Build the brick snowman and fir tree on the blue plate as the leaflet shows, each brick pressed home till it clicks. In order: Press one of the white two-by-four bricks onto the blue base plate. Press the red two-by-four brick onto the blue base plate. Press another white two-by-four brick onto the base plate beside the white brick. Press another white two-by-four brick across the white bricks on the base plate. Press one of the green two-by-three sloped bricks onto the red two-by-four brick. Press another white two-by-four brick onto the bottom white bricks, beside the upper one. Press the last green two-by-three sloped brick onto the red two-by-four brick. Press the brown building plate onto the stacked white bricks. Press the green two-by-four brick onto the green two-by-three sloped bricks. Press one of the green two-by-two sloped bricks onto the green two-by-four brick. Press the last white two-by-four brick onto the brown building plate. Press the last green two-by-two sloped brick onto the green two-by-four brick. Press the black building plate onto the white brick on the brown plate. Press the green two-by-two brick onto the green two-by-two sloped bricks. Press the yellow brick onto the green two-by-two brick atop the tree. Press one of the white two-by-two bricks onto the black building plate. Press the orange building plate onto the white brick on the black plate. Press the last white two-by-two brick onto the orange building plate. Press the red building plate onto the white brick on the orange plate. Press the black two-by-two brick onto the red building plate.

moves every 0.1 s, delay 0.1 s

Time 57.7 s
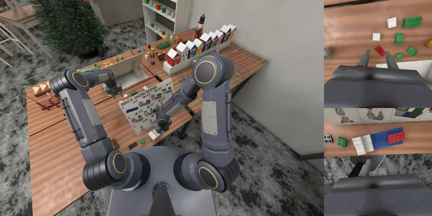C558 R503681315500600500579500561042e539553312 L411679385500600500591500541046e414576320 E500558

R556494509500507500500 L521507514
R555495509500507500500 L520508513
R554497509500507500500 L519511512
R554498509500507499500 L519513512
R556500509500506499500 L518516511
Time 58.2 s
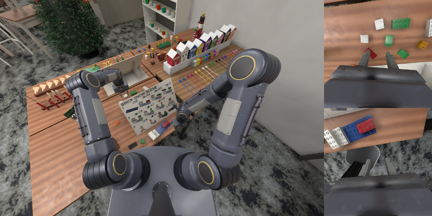C558 R531678320499600500586501550042e562549307 L421683392500600500591500541046e420582326 E500558

R556501509500506499500 L516517510
R554503509501507500500 L513519508
R553504509501507500500 L511521507
R546507508500507500500 L506520504
R537509506500507499500 L504518502
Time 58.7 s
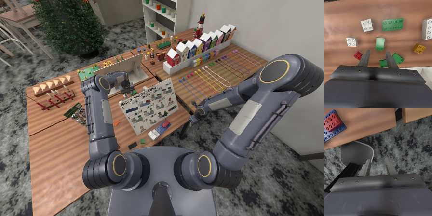C558 R558679325499600500592500540042e581549300 L428693398500600500591500541046e426592331 E500558

R524510504500505499500 L501512500
R512509502500503500500 L500507499
R504505500 L499502499
L500501499
hold
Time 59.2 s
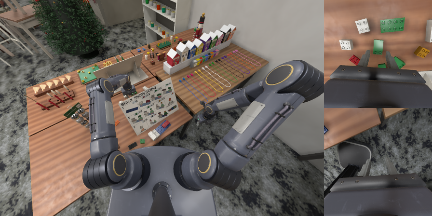C558 R570684327499600500594501533042e587553301 L429699398500600500591500541046e427597332 E500558

hold
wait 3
R499500500
hold
hold
hold
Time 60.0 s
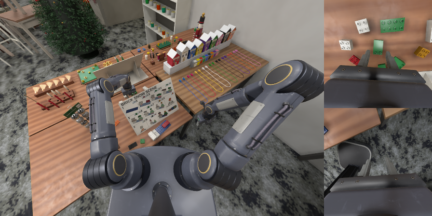C558 R570684328500600500595500533042e586553301 L430699398500600500591500541046e427597332 E500558

L500507499
L500515499
L500519499
L500515499500499500460
L500509499500499500460
L500504499500500500460
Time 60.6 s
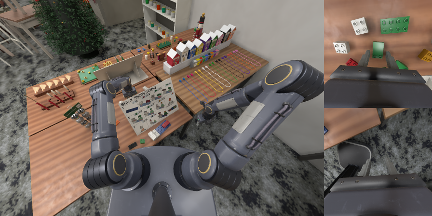C558 R570684328500600500594501533042e586553301 L430705398500600500591500541046e428602333 E500558

hold
L500499499500500500468
hold
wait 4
L500493499
L501486499501501500500
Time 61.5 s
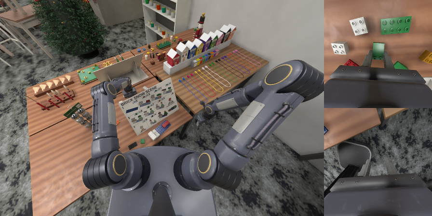C558 R570684328500600500594501533042e586553301 L430707398500600500591500542030e428603334 E500558

L506476498501503500500
L512468497501506500500
L517458495501509500500
L519453493501511500500
L519450492501511500500
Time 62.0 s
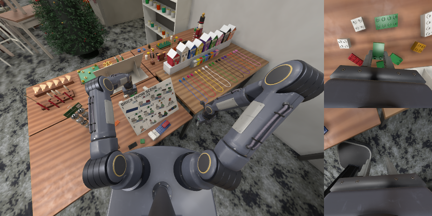C558 R570684328500600500594501533042e586553301 L434694398500600501594500534030e428591331 E500558

L518452491501510500500e501466487
L517453490501510501500e500468485
L517454490501510501500e502469484
L516456490502510500500
L517455490502509500500
